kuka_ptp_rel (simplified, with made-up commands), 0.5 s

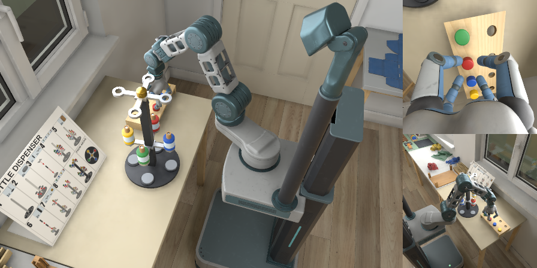R joints 30 -12 22 117 -1 34 37, 563 -193 110, 11 -2 -99, 58 -81 8, 50, tips 0 -35 157, 35 0 158, 0 35 158, -34 0 158. Torso joints 583. Base. Camera 65 819 1281, 16 -60 -78, -96 -29 2

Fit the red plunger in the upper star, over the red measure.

PTP_REL {A1 0.04, A2 0.22, A3 1.85, A4 0.20, A5 -0.01, A6 -2.02, A7 -0.29}
GRIP(50.1)
